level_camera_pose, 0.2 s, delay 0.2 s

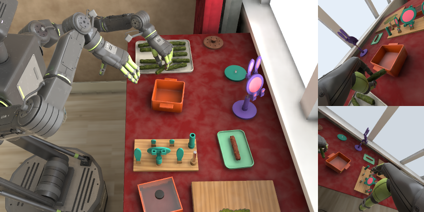R -136 819 840, 0 100 0, 99 0 -12, 96, tips 15 -12 123, 21 106 124, 4 106 125, -13 107 122, -28 104 102. L 18 1052 1124, 16 98 -13, -76 21 62, 5, tips 15 -31 124, 16 -59 125, 7 -44 64, -10 -42 58, -22 -41 53. Base. Camera 1142, 0 76 65, 100 0 0
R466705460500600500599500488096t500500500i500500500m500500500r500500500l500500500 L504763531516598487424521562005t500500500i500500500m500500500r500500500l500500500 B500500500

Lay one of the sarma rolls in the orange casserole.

L513763507533594492409534522000t500494498i500506498l500501500
